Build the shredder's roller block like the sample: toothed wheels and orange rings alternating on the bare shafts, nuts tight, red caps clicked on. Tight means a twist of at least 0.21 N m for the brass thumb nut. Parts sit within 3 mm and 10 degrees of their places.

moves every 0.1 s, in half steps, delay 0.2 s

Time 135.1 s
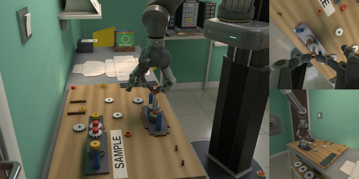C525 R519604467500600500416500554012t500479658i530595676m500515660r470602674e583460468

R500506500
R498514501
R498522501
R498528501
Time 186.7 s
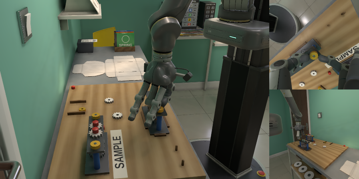C525 R522610443500600500451500413024t500475658i530625657m500523660r470625657e573461472

R498498501500402500500
R499498503500402500500
R500500500500400500500
R500500500500400500500e472500524
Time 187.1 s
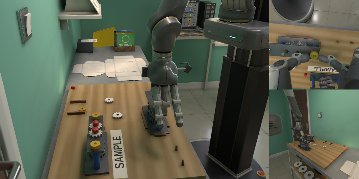C525 R522609443499600500526500403024t500475658i530625657m500523660r470625657e566459478

R500500500500400500500
R500500500500400500500
R500500500502400499500
R500500500502408499500
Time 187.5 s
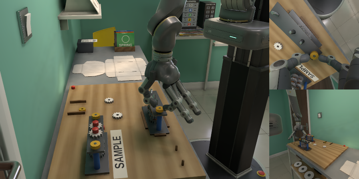C525 R522609443499600500586501450024t500475658i530625657m500523660r470625657e560459485

R500500500499444498500
hold
R500500500500498500500
hold
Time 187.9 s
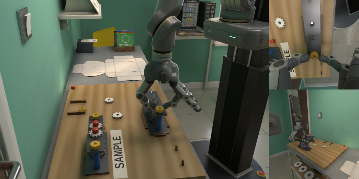C525 R522610443500600500600500502024t500475658i530625657m500523660r470625657e554459490

R500500500500502500500t500504500m500496500
R500500500500506500500t500505500m500495500
R500500500500508500500m500495500
R500500500500512500500t500504500m500500499
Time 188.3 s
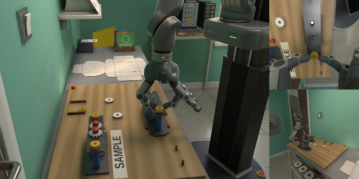C525 R522610443500600500600500501021t500477658i530625657m500521660r470625657e554460490

R500500500500520500500t500502497i500499501m500493496r500499501
R500500500500550500500t500506496i500495504m500487493r500495504e520498482
R500500500500582500500t500509494i500491507m500481490r500491507
R500498500500596500500i500492506r500492507
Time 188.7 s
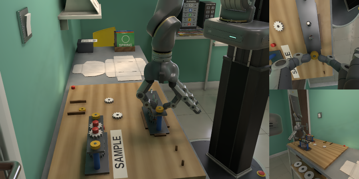C525 R522610443500600500599500487020t500478658i530624658m500521660r470624657e554459489

R500500500500598500500t500511494i500492506r500492506
R500500500500598500500i500492505r500492506
R500500500500598500500i500492505r500492505
R500500500500598500500i500492505r500492505e533502468
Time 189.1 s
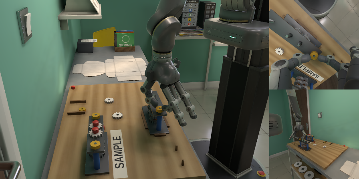C525 R522610443500600500565500424019t500478658i530614665m500521661r470614666e560459484

R498500501500598500500i500492505r500492505
R500500500500598500500i500492505m500481490r500492505
R498500501500598500500i500492504
R498500501500598500500i500493503
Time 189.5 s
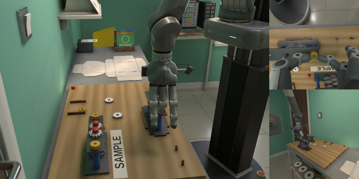C525 R522610443500600500494500400019t500478658i530604672m500521661r470604672e567459477

R498500501501598502500
R500500500500598500500i500496502e539512467
R500500500500598500500
R500500500500598500500
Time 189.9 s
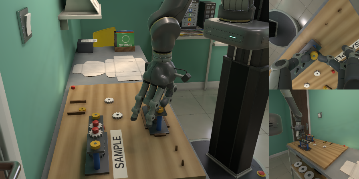C525 R522610443500600500427500432019t500478659i530596675m500520661r470600675e573461471

R500500500500598500500
R500500500500598500500
R500500500503598501500
R500500500503598501500
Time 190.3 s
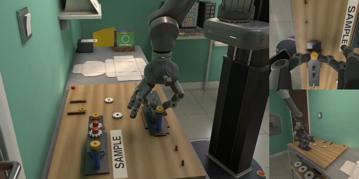C525 R522610443501600499400501502019t500478659i530594676m500520661r470600675e581464464

R500500500500590500500
R500500500498554501500
R500498500500518500500
hold
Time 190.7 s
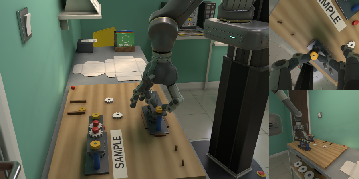C525 R522610443500600500424501565019t500478659i530594677m500520661r470600675e589469458

hold
Rt500508495m500486493
Rt500503499m500495498
Rt500499500m500501500
R500502500500492500500t500498500m500502500e503502498
R500502500500458500500t500496500m500503500
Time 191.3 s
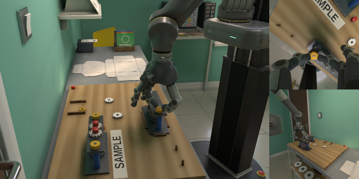C525 R522610443501600500427500568019t500478659i530594677m500520661r470600675e589470457

R501502502500420500500t500497500i500509496r500507496
R499498503500402500500i500519490r500514491
R499500503500400500500t500500499i500523486m500500499r500514491
R500500500500400500500i500519487r500513491
